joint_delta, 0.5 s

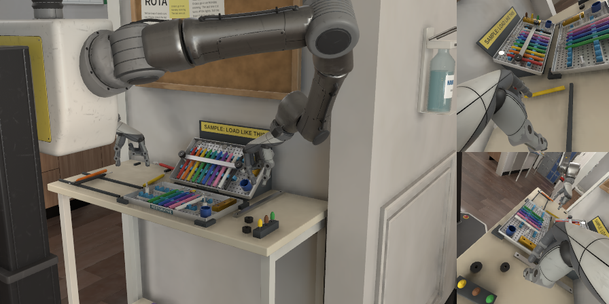R joints 83 79 -123 108 -29 29 79, 474 -270 116, 0 0 -100, 0 100 0, 6, tips 16 33 134, 18 62 135, 7 48 68, -11 46 60. L joints 68 79 -111 118 31 -11 43, 531 288 65, 0 0 -100, -62 78 0, 59, tips 10 1 134, 16 -101 137, 7 -47 80, -10 -43 71. Torso joints 821. Camera -645 -1021 545, 77 59 -25, 60 -80 -1

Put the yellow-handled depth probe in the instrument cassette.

R498499501498502501498499t500500500i500500500m500500500r500500500 L767351198432653710422474t504480489i500516489m500500500r500500499
